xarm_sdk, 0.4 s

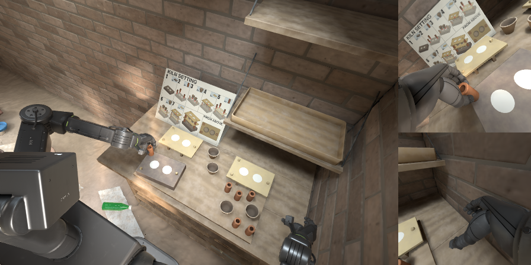R 469 -498 166, 56 32 -77, 50 -86 0, 70, tips 13 -2 104, 18 81 106, 3 81 105, -10 81 102, -23 79 90. L 482 164 101, 2 -9 -100, -100 -1 -2, 24, tips 12 -22 105, 18 -58 105, 3 -59 106, -10 -53 102, -23 -55 92. Base. Camera 98 -270 897, 58 28 -77, 49 -87 5
right.set_servo_cartesian([468.7, -498.5, 166.2, 179.9, -40.1, 30.3])
right.set_gripper_position(741)
right.move_thumb(12.6, -2.2, 104.5)
right.move_index(17.6, 80.6, 105.6)
right.move_middle(3.4, 80.6, 105.2)
right.move_ring(-10.4, 81.5, 102.2)
right.move_little(-23.0, 78.7, 90.3)
left.set_servo_cartesian([482.3, 163.7, 100.6, -179.0, -5.3, -89.7])
left.set_gripper_position(251)
left.move_thumb(12.2, -22.2, 104.6)
left.move_index(17.9, -58.0, 105.1)
left.move_middle(3.1, -59.1, 105.7)
left.move_ring(-10.4, -53.0, 102.2)
left.move_little(-23.2, -54.9, 92.0)
base.move(0.0, 0.0, 0.0)

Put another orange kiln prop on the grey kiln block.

right.set_servo_cartesian([468.6, -498.3, 166.4, 179.9, -40.1, 30.3])
right.set_gripper_position(736)
right.move_thumb(12.7, -1.9, 104.0)
right.move_index(17.6, 80.9, 104.9)
right.move_middle(3.4, 80.5, 105.2)
right.move_ring(-10.5, 82.0, 102.3)
right.move_little(-23.7, 81.4, 88.7)
left.set_servo_cartesian([485.0, 132.4, 101.6, -178.3, -9.0, -88.3])
left.set_gripper_position(361)
left.move_thumb(12.1, -18.2, 104.6)
left.move_index(17.9, -61.1, 105.2)
left.move_middle(3.1, -60.5, 105.7)
left.move_ring(-10.4, -61.6, 102.3)
left.move_little(-23.2, -63.5, 92.1)
